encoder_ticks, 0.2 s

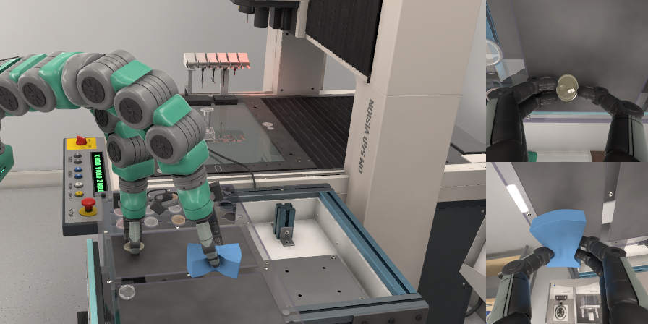R joints 1 19 15 4 -7 30 -124, 781 -504 127, 30 3 -95, -8 100 0, 26, tips 0 -25 146, 12 18 147, -12 17 147. L joints -31 23 -8 3 5 33 149, 605 -312 2, 0 0 -100, 20 -98 0, 25, tips 0 22 129, 12 -20 131, -12 -19 131. Camera 787 -1480 754, 3 91 -41, 100 -1 7
2061,2259,2219,2095,1972,2385,633,26,0,-25,146,12,18,147,-12,17,147,1690,2313,1959,2078,2108,2423,3739,25,0,22,129,12,-20,131,-12,-19,131

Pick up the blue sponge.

2061,2259,2219,2095,1972,2385,633,11,0,-14,142,12,10,145,-12,10,144,1690,2314,1959,2078,2107,2423,3739,10,0,20,128,12,-17,130,-12,-16,130
